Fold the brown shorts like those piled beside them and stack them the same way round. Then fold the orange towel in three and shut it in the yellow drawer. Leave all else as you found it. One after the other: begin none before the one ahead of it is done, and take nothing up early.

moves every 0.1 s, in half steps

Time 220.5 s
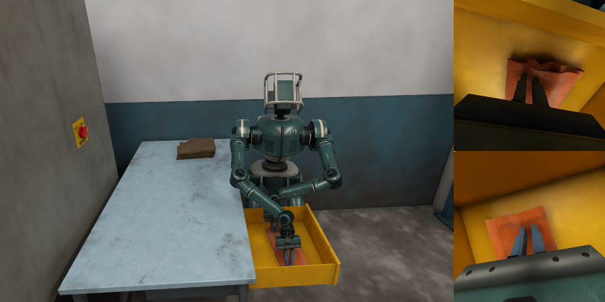C524 R568754494506593463400504495012e513676560 L562756553507600495600493505012e628675553

R500506498
hold
hold
R500504500500500500540 L502506500500500500540
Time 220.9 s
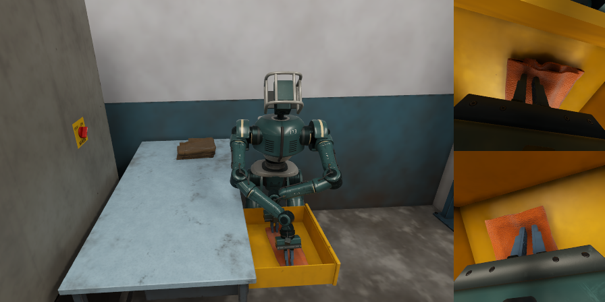C524 R568754493506593463400504495012e513677561 L562756553507600495600493505012e628675553

R504504500500500500540 L504504502500500500540
R506504498500500500540 L508504502500500500540
R508504498500500500540 L512504499500500500540
R508506500500500500540 L512502499500500500540
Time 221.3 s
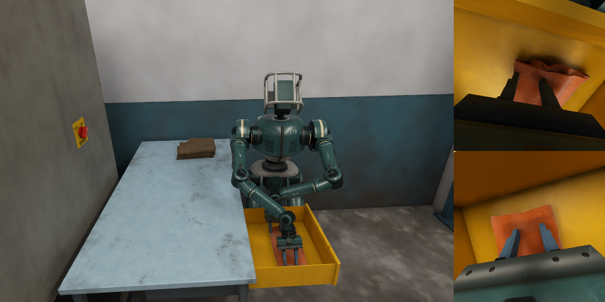C524 R570754493506593463400504495045e514677560 L564756553507600495600493505046e629675553

R508506500500500500540 L510502501502500500540
R506504500500500500540 L510502501502500500540
R506506500500500500540 L510502501500500500540
R508506500500500500534 L510500499500500500533
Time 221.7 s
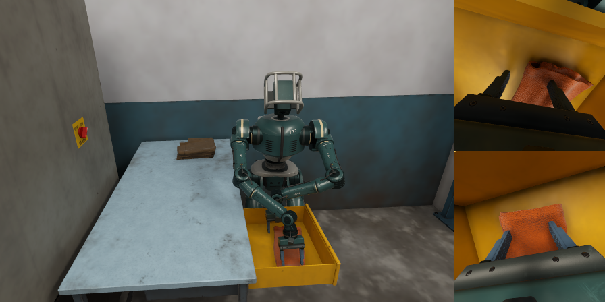C524 R572754493506593463400504495081e516677561 L566756553507600495600493505082e631674553

R508506500 L510500499
R506506498 L510500501
hold
R500506500 L502502500
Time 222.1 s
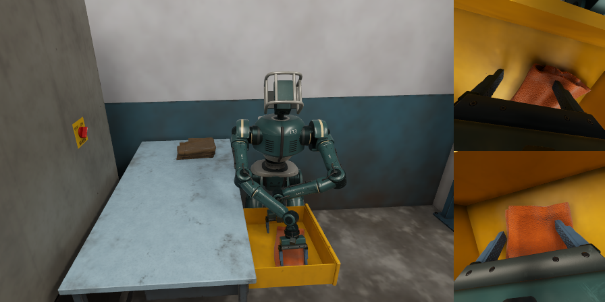C524 R573754493505593463400504495101e518677561 L567756553507600495600493505101e633674553

hold
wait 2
L496502500
L488504503
L478504507
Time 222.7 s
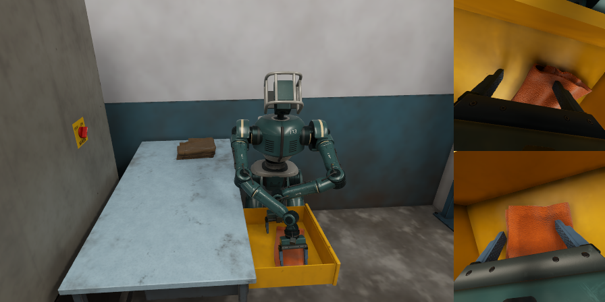C524 R573754493505593463400504495101e518677561 L566756553507600495600493505101e632675553

L470502510
L467504510
L464504508
L464504508
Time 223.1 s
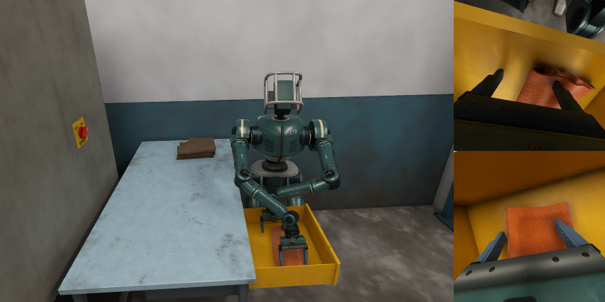C524 R573754493505593463400503495101e518677561 L559757555508600495600493505101e625676554

L464504508
L466504506
L468504504
L474504503
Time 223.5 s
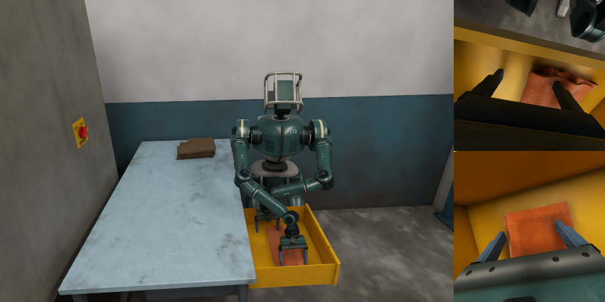C524 R573754493505593463400503495101e518677561 L552757556508600495600492505102e618677556

L482504503
L488504503
hold
hold
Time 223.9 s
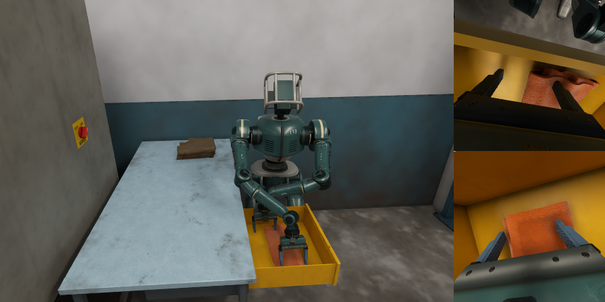C524 R573754493505593463400503495101e518677561 L550757556508600495600492505102e616678556

hold
R500490498500500498460 L500486502500498502460
R500474498500500498460 L504468502500498504460
R500470500500500500461 L514462499500500506460
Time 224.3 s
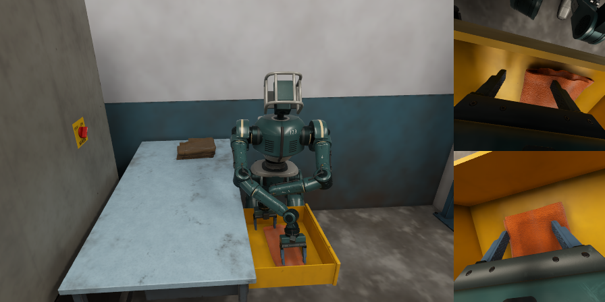C524 R573751493505593463400504495083e517675560 L550753557507600495600494505087e617676555

R502472502500500504500 L526464495500500508465
R508482504500500508500 L546472493501500510500
R516488503499500510500 L562482493499498512500
R518494505499500510500 L570492492499498514500
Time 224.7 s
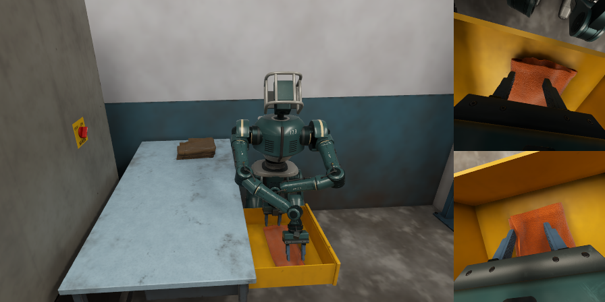C524 R576747494500593462400498495057e519673559 L561747556498600495600502506057e631673553

R518498505499500510500 L568500494501500514500
R516506505501500510500 L564506494501500512500
R516512503501500510500 L558512497499500510500
R512512503500500508500 L548516497498500508500
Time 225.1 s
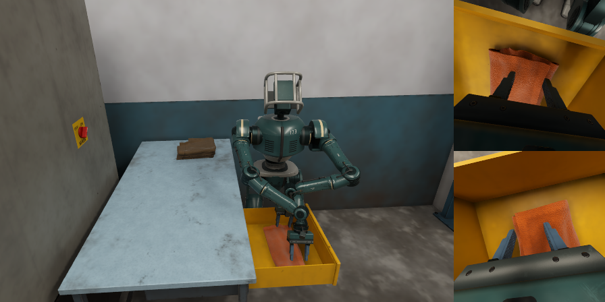C524 R579749495493592463401490495057e527673560 L575749555489599494599511506057e650672555

R510508501498500504500 L532514498500500506500
R504504500498500502500 L516506499
hold
L500500498500500500500
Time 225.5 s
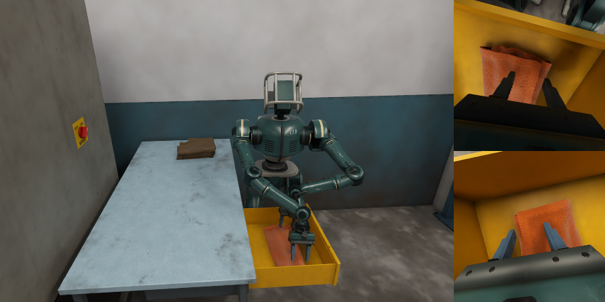C524 R580749495491592462401489495057e530674560 L578750555487599495599513506057e656672557

hold
L502502500
R502504500 L508504500
R502506502 L514506497
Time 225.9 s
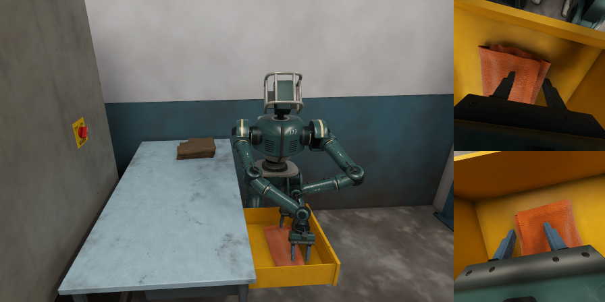C524 R580750495491592462401489495057e530674560 L579751554487599495599513506057e656672557

R502512502 L516510497498502498500
R502516502500498502500 L514514499
R504518502 L510518499
R502520500 L506522500
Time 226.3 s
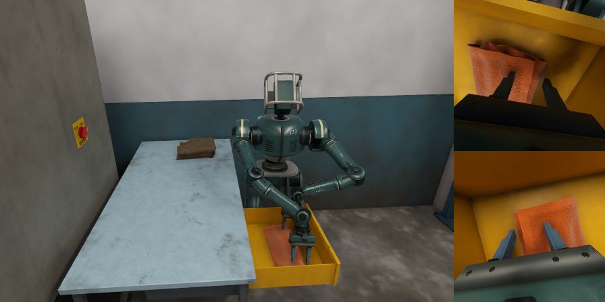C524 R581753496491592462401488494057e532675562 L581754554488599494599513505057e658673558

R500518500 L502520500e494502498
R500512500 L500514500e494500498
R500506500 L498506500
hold
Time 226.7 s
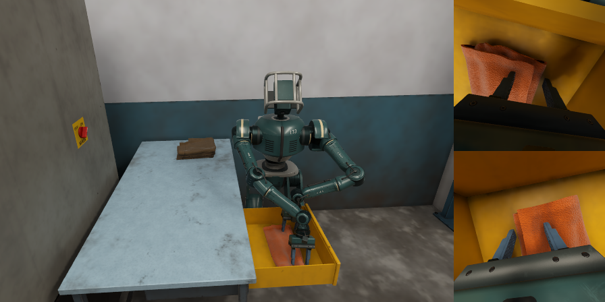C524 R581755496491592462401488494057e534677563 L581757554488599494599513505057e657674558

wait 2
R500502500 L500502500
R500508498 L500506500
R500510498 L500508500
R500508498
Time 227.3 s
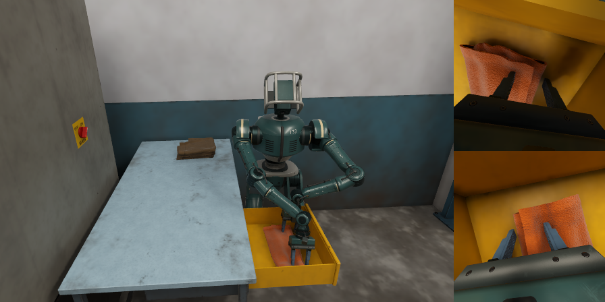C524 R581756495491592462401488495057e535677563 L581757554488599494599513505057e657674558

R500506498
hold
R500504498 L500504500
R500506498
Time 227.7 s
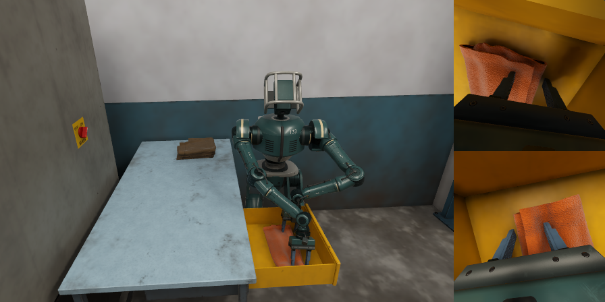C524 R581757495490592462401487494057e536677564 L581757554488599494599513505057e657674558

L500504500
hold
hold
R498504500500500498460 L500504500500500500460
R494504500500500498460 L496504500500500498460
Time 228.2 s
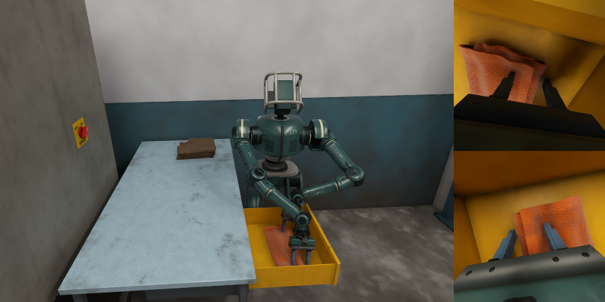C524 R581757495491592462401488495052e535678563 L581758554487599493599513505055e657674558

R494506498500500500490 L494504500502500498460
R496506500502500500490 L496504500502500498490
R494506500502500498490 L498506500500500498490
R492506500500500498490 L496506500500500498490
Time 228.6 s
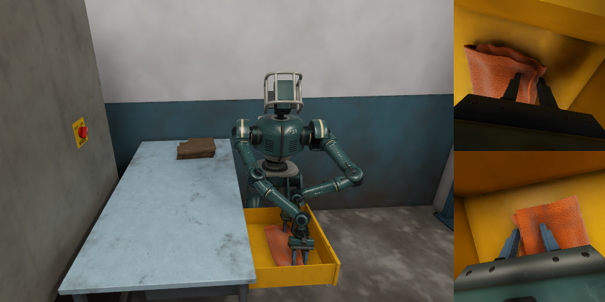C524 R580757495491592462401488494042e534677563 L580757554487599493599513505031e656675558

R492504498500502500490 L496504502502500498490
R494506498 L502506502502500498490
R500506500502500498490 L502506502500500500490
R500506500500498498490 L504506502500500500492
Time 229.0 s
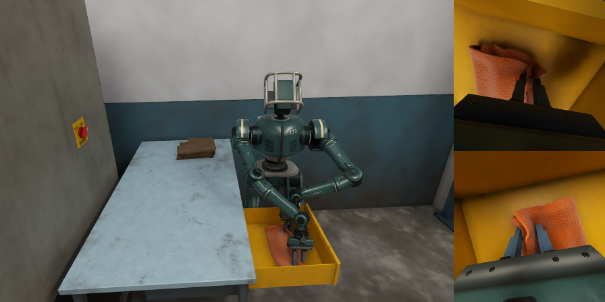C524 R578757495490592462401487495029e533677563 L579757554487599494599513505016e655675558

R500506500500500498490 L504508502502500498492
R500506500502500500490 L502508502502500498493
R502508500502500500491 L502506502502500498493
R502508500500500498491 L502508502500500498494
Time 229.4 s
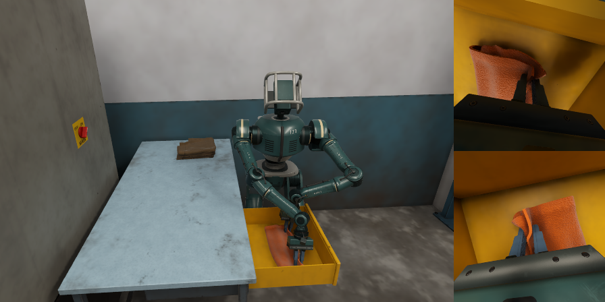C524 R578757495490592462401487495016e534677563 L579757554487599494599513505012e655675558

R500506502500500498492 L502508502
R500508500500500498493
R500508500500500500493
R500506500502500500493
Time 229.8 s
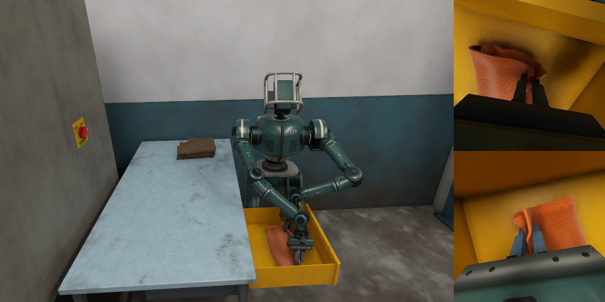C524 R579757495490592461401487495014e533677563 L579757554488599493599513505012e655675558

R500508500
hold
R500506500
R498496500500500498500 L500498500502500498500
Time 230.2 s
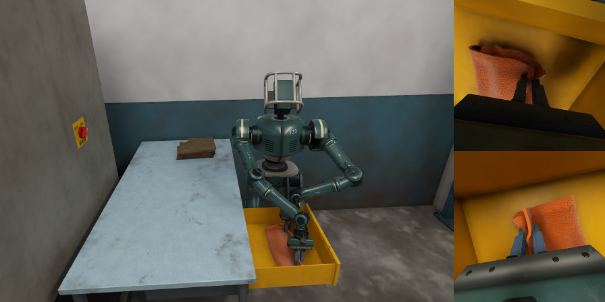C524 R579757495490592462401487495014e533677563 L579757554488599493599513505012e655675558

R496482500 L498484498
R492464498500500498500 L492468498502500498500
R488450499500500496500 L486454497502500496500
R484448499500500496500 L482450497502500496500
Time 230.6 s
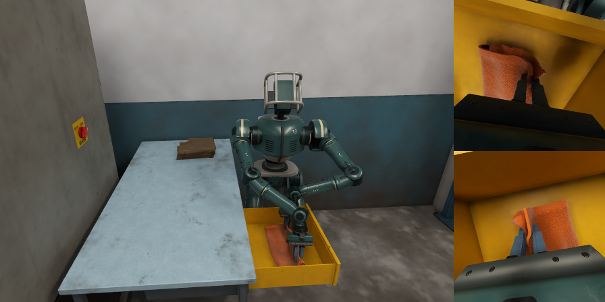C524 R577749495492592462401490495014e526674560 L577751553490599494599511505012e654672556

R480452499502500496500 L478450497502500496500
R476454497502500496500 L472454498502500496500
R472454498500500496500 L466456498502500494500
R468458498500500496500 L462456496500500494500
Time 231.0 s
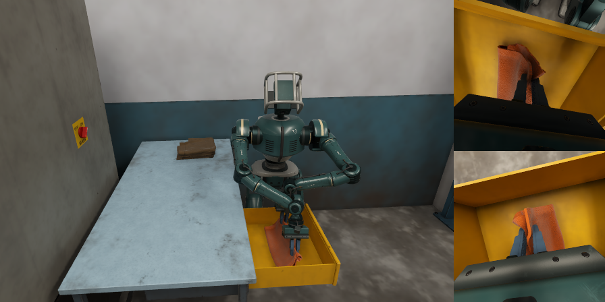C524 R573740494495592462400492495014e516668557 L572741553492600495600508505012e648667553

R466460498502500496500 L462458498500500496500
R466460498502500494500 L462460498500500496500
R466460498500500494500 L462462498502500494500
R464462498500500494500 L460462498502500494500
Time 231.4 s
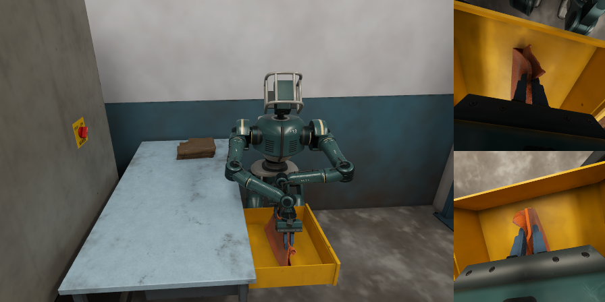C524 R565731494498593462400496495014e505663557 L564732552496600495600504505012e638663550

R464462498502500494500 L460462498500500494500
R470472498 L466470498
R478480497500502496500 L476480499500500496500
R490490499 L488490499
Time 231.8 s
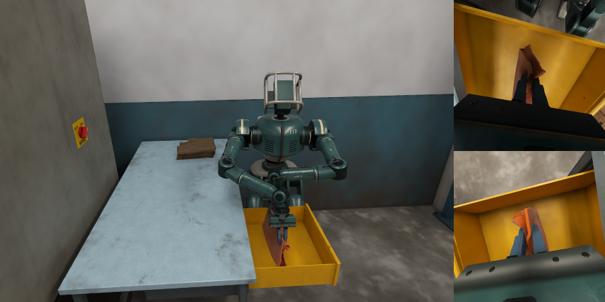C524 R558723494502593463400500495013e497660558 L556724552501600496600500505012e629660549

R496496500 L494496500
hold
hold
hold
